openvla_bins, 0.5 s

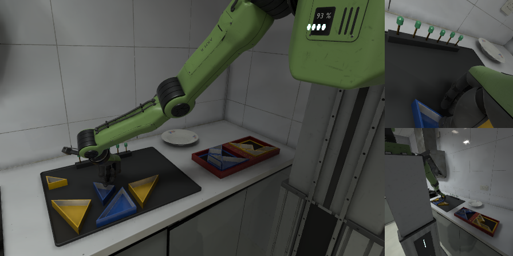R -306 191 860, -6 94 35, 18 -33 93, 13, tips 15 33 125, 24 61 126, 6 61 125, -10 40 66. Base. Camera 550, 6 -93 -36

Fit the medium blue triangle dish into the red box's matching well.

128 137 131 125 128 128 37 128 128 128 128 128 128 128 128 128 128 128 128 128 128 128
